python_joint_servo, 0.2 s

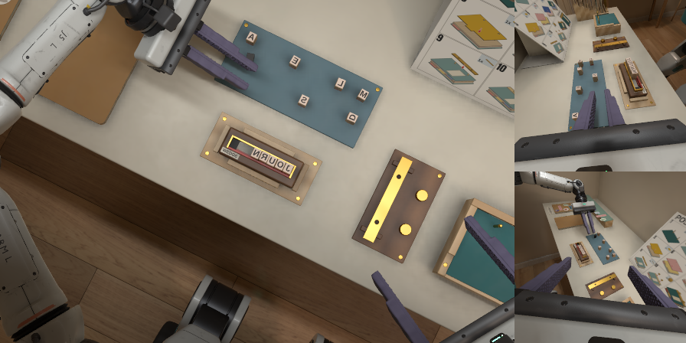R joints 62 49 -25 136 -90 82 20, 391 -78 252, 42 69 -59, 85 -53 -1, 128. L joints 94 59 -106 70 -30 74 -92, 522 260 70, 1 -79 -61, -100 -1 0, 20. Torso joints 235. Base. Camera 306 126 1303, 8 4 -100, 46 -89 0
right.servo_j([1.085, 0.854, -0.430, 2.378, -1.576, 1.439, 0.344])
right.gripper.move(0.128)
left.servo_j([1.638, 1.029, -1.852, 1.227, -0.527, 1.298, -1.609])
left.gripper.move(0.020)
torso.move(0.235)
base.move(0.000, 0.000, 0.000)

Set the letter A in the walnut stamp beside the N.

right.servo_j([1.087, 0.852, -0.430, 2.376, -1.574, 1.440, 0.344])
left.servo_j([1.607, 0.897, -1.868, 0.944, -0.472, 1.410, -1.706])
